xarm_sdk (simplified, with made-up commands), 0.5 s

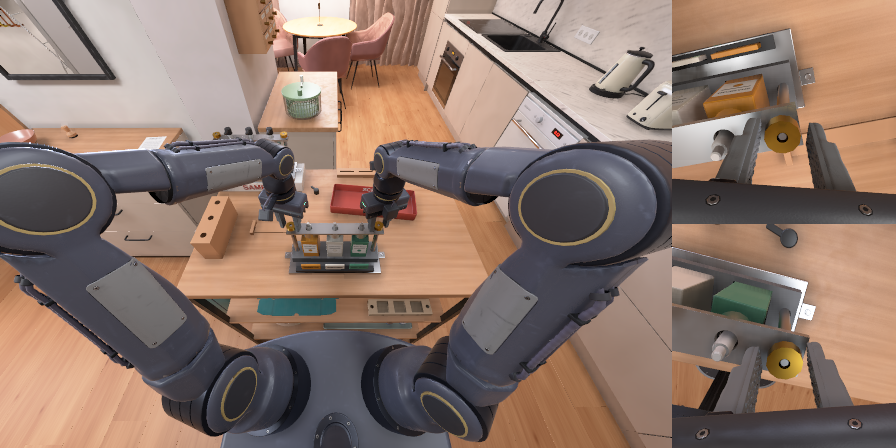R 431 -121 174, 0 0 -100, 33 -94 0, 36. L 431 129 174, 0 0 -100, 29 96 0, 36. Base. Head 0 53. Camera 47 0 683, 61 0 -80, 0 -100 0
right.set_servo_cartesian([431.4, -120.9, 173.7, -180.0, 0.0, 19.1])
right.set_gripper_position(276)
left.set_servo_cartesian([430.6, 129.5, 174.3, -179.8, 0.0, 163.1])
left.set_gripper_position(279)
base.move(0.0, 0.0, 0.0)
head.move(0.0, 52.6)

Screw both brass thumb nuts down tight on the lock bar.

right.set_servo_cartesian([431.3, -121.3, 173.6, -180.2, 0.2, 84.5])
left.set_servo_cartesian([430.1, 129.2, 174.1, -179.9, 0.0, 228.3])
base.move(0.1, 0.0, 0.0)
head.move(0.1, 52.6)
